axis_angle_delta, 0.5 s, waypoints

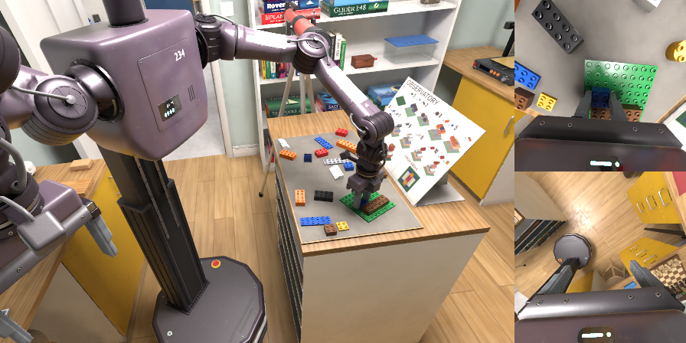R 284 -419 1247, 0 0 -100, 0 -100 0, 110. L 548 272 853, 0 0 -100, 53 85 0, 31. Base. Camera 595 -482 1557, -39 68 -62, 90 44 -8

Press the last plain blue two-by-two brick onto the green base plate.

right position: 0.0 0.0 0.0; rotation: -0.57 -0.81 -0.14 0.1
left position: 0.0 0.0 0.0; rotation: -0.82 -0.56 -0.09 0.2; gripper: 4.1
base: 0.0 0.0 0.0
